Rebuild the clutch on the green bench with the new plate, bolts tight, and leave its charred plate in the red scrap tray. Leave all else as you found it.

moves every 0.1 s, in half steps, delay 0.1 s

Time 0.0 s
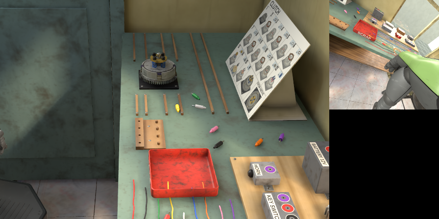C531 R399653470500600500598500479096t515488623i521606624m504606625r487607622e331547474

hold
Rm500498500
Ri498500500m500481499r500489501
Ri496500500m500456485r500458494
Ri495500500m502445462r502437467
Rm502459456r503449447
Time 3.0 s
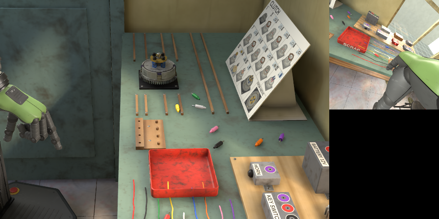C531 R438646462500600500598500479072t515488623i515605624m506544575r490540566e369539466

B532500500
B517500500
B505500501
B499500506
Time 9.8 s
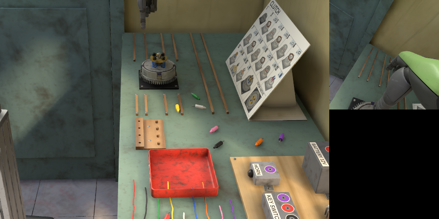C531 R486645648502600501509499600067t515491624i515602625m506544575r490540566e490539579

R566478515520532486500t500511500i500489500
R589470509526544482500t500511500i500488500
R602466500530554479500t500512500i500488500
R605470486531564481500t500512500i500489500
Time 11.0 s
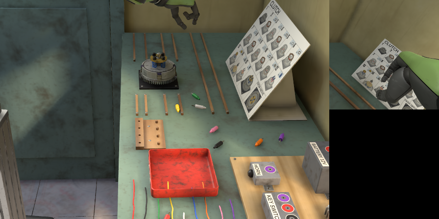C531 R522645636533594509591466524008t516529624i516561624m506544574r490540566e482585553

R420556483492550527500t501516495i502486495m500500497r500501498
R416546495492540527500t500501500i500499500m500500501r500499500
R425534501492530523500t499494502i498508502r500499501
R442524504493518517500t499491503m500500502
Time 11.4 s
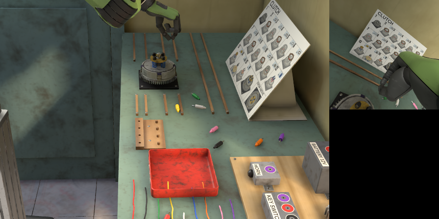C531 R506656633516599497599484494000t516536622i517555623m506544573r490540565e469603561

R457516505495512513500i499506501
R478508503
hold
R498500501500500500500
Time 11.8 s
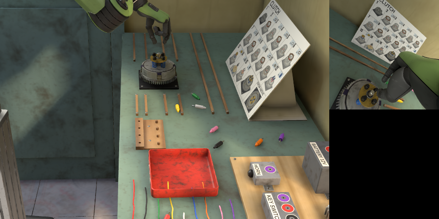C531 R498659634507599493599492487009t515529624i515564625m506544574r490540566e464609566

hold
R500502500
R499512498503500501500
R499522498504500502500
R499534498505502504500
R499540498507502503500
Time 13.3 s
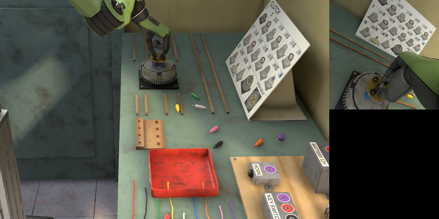C531 R498671633503600498599497486009t515529624i515564625m506544574r490540566e460612565

Rt500505500i500496500
Rt500505500i500494500
Rt500502499i500496499
Rt500506498i501493498m500500498r500501498
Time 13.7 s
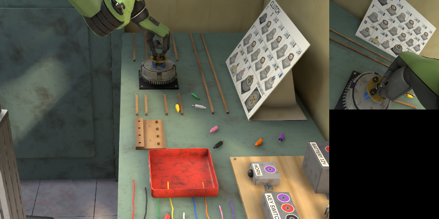C531 R498671633503600498599496486003t515534624i516559626m506544574r490540566e460612565

Rt501510497i502490496m500500497r500500497
Rt501510497m500500497
Rt501510497m500500497r500500497
R498498501m500500497r500500497
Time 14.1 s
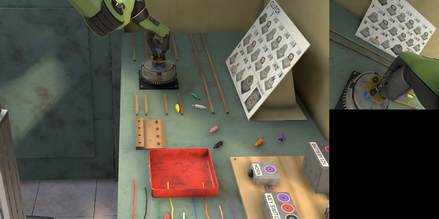C531 R498671633503600498599496486000t515535624i516557625m506544571r490540563e460612565

R498492501i501491497m500500497
R500486500501500497500m500500497r500500497
R500478500499498496500
R497474499498496497500m500500497r500501497
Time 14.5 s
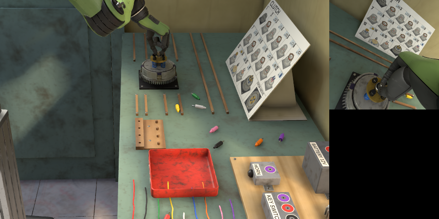C531 R498668633505600498599495486000t515535624i516557625m507544567r490540559e461611564

R493474507498490497500
R490480517497482499500m500500497r500501498
R478488535499470503500
R466498553502460506500
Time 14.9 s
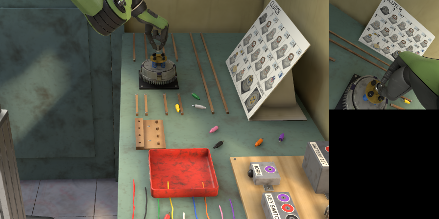C531 R496664637505600497600495499001t515535624i516557625m507544564r490541557e462611564

R456506567503450508500m500501498r500501499
R454514571503446505500
R461526563502448503500
R468544549501454502500
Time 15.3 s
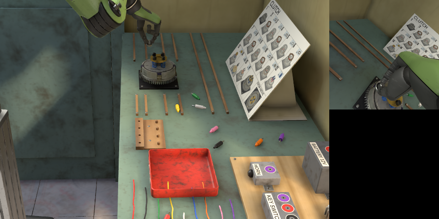C531 R488666649502600500595498531001t515535624i516557625m507545563r490542556e458614566

R476566536501456502500
R483584524502456499500
R489590515501458497500
R491582508502464496500
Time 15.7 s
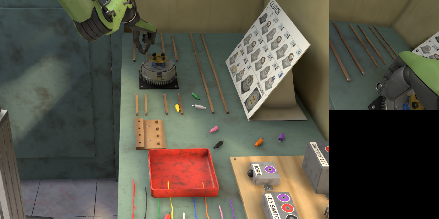C531 R484680656502600500581498559001t515535624i516557625m507545563r490542556e452618568

R495560503502476496500
R499538498502488499500
R500520500
R500512500
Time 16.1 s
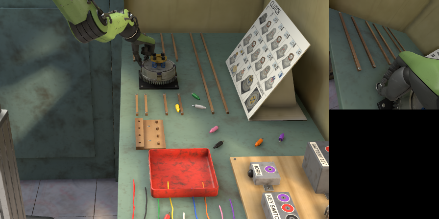C531 R483691657504600502571496571001t515535624i516557625m507545563r490542556e448620570

R500506500500500500500
hold
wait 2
Rt501505499i501496499
Rt501500500i500499500
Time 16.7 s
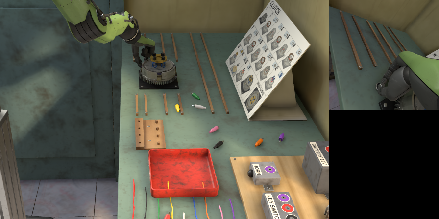C531 R483692657503600502571497571001t515535624i516557625m507545563r490542556e448620570

Rt500498500i500501500
Rt500497500i500502500
hold
hold
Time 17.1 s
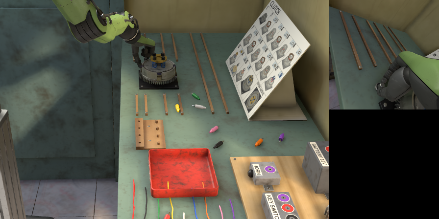C531 R483692657503600502571497571004t515533624i516559625m507545562r490542556e448620570

Ri499502500m500499504r500499504
Rt500499500i499502500r500498506
Ri499502500m500499508r500498506
Rm500500505r500499505
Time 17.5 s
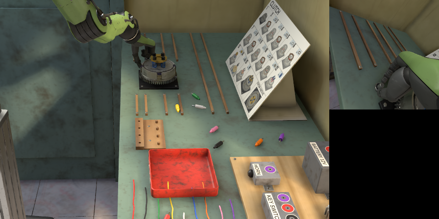C531 R483692657503600502571497571006t515531624i515562625m507544567r490540561e448620570

R500496500t500499500i500501500r500500504
R500490500m499500502
R500482500m499500502r500500502
R498472501500504500500m500500502
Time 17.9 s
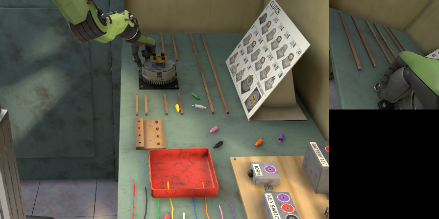C531 R483691657504600502571496571008t515531624i515563625m506544571r490540565e448620570

R501454497499514503500m500500502
R503434491498530504500m500500502
R507424483499542506500m500500502
R507422475499548506500
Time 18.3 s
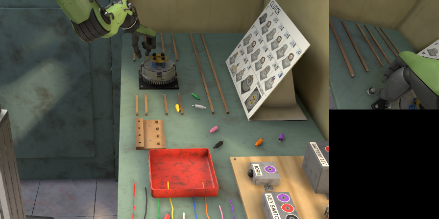C531 R483680656502600501580498560008t515531624i515563625m506544573r490540566e451619568

R512432465498550504500
R515450455497552502500
R519470440496556501500
R525484424494564499500
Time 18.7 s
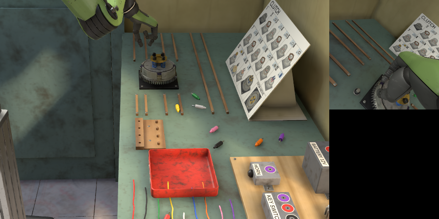C531 R487667646500600499598501522008t515531624i515563625m506544574r490540566e457615566

R526492419495564496500
R526496426495556493500
R519498440495546493500
R515498455495534493500
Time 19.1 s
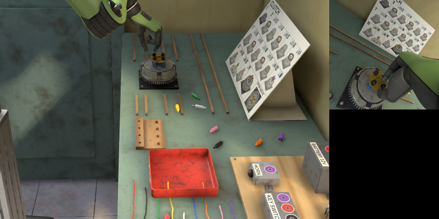C531 R492666631502600496598497481008t515531624i515563625m506544574r490540566e460613563

R509498472497522495500
hold
hold
R500498500
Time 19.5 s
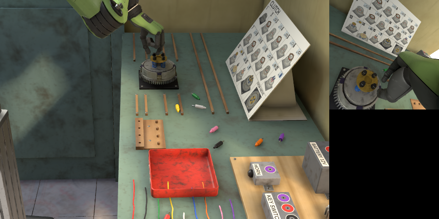C531 R493666627504600495596495472008t515531624i515563625m506544574r490540566e460612563

hold
R501500502502504499500
R505502507503510501500
R507508510504514499500
R507512510506516501500
R505516507504512502500
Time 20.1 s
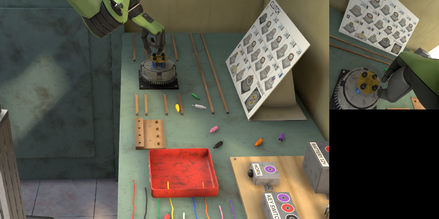C531 R494667628504600497593495465008t515531624i515563625m506544574r490540566e459613566

R501518504
R501518502501502502500
R500514500
R500508500
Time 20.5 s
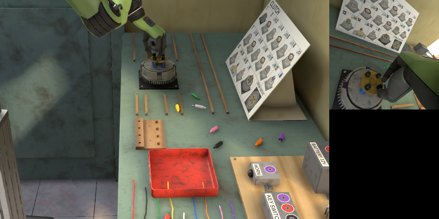C531 R495670629502600498592497461008t515531624i515563625m506544574r490540566e458614567

R500504500500500500500
hold
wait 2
Rt500504500i500496500
R497498499500498500500
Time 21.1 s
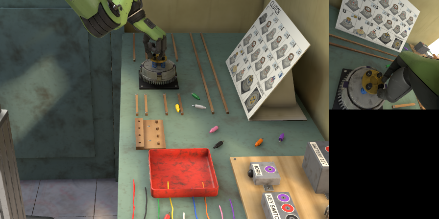C531 R495672629502600498592498460008t515531624i515563625m506544574r490540566e458614567

Rt500499500i500495500
Rt500499500i500499500
Rt501510498i502490497m500500499r500500499
R500500500500498500500t502524491i504478490m500500497r500500497
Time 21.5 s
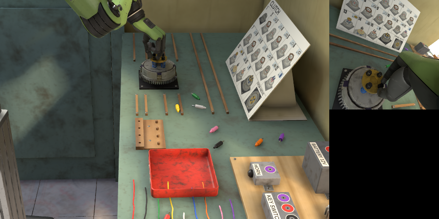C531 R494671629502600498592498461004t515532624i516559625m506544574r490540566e458614567

R500500500498488501500t505535483i507468481
R501500502494476502500t504530485i505470483m500500497r500500497
R501500502490460502500m500500497r500500497
R498508501488446504500t505522489i504477487m500500497
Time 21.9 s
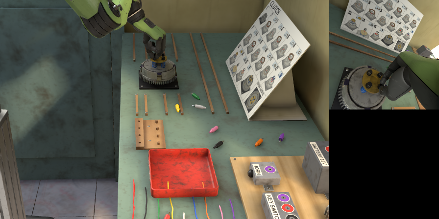C531 R495670630502600496596497472000t513542621i517552623m506544571r490540563e459613565

R498510501486436500500m500500497r500500497
R497510499483432500500t505521490i504478488m500500497r500501497
R497510499481422496500t505519492i504480490m500500497
R496510501478412493500t504517492i503481491m500500497r500501498
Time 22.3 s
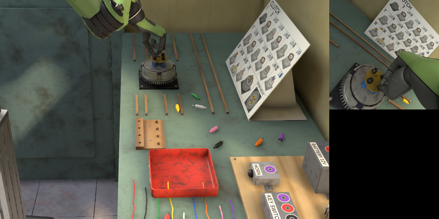C531 R495670630505599488599497511000t514543621i517552623m507544567r490540559e461611559

R494510499478408489500t504516493i503482492m500500497r500501498
R495510496478408486500t504515494i503484493
R494512495481412484500t504513494i502486493m500501498r500501499
R495512493487422485500t504511495i502488494r500501499
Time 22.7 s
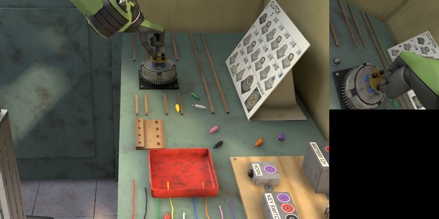C531 R494670630523596482573495568000t513542622i517551623m507544564r490542557e465606550

R497510492491440487500t504509496i502490495
R500510493494458492500
R501510494497478495500t503512495i502488494
Rt504515494i503485493
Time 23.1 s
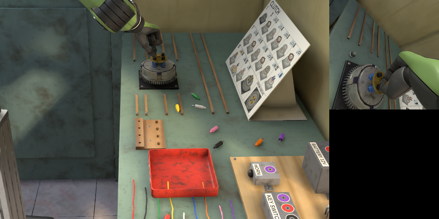C531 R494670630538592490536495593000t514542621i517551623m507545563r490543556e470600543

Rt504517493i503483492
Rt504518492
Rt504517493
R502508496t503511496i501489495m500500502r500499502
